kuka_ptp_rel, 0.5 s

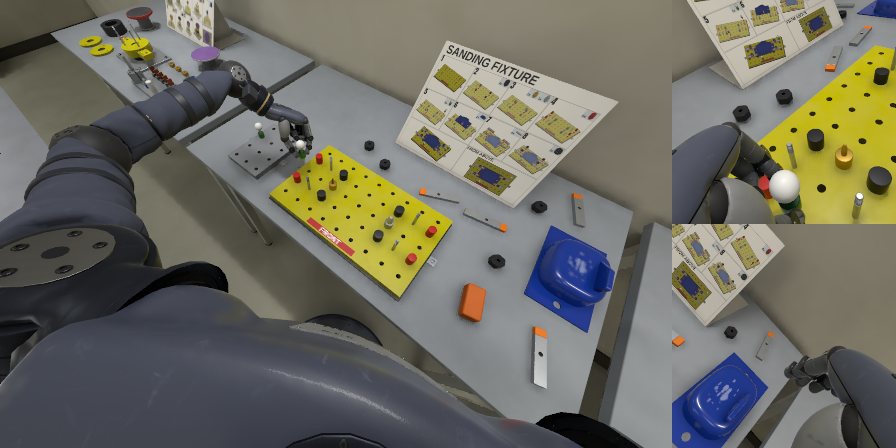R joints 82 111 -58 124 94 -73 21, 361 -469 318, 0 0 -100, 100 -8 0, 96, tips 15 -12 123, 21 106 124, 4 106 125, -13 107 122, -28 104 102. L joints 59 59 -62 79 116 -68 -31, 536 289 109, -31 -30 -90, -69 72 0, 6, tips 15 -32 124, 15 -62 124, 7 -44 64, -10 -41 57, -21 -40 52. Torso joints 736. Base. Head 21 61. Camera 111 23 579, 45 17 -88, 36 -93 0

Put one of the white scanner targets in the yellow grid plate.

R: PTP_REL {A1 -0.04, A2 0.01, A3 -0.11, A4 0.03, A5 -0.07, A6 0.12, A7 0.02}
L: PTP_REL {A1 0.09, A2 1.78, A3 -3.03, A4 18.78, A5 0.01, A6 -1.44, A7 0.87}
L: GRIP(0.0)
L: SET_ring({ring_x -0.3, ring_y -1.2, ring_z -0.5})
L: SET_little({little_x -0.5, little_y -1.3, little_z -1.1})
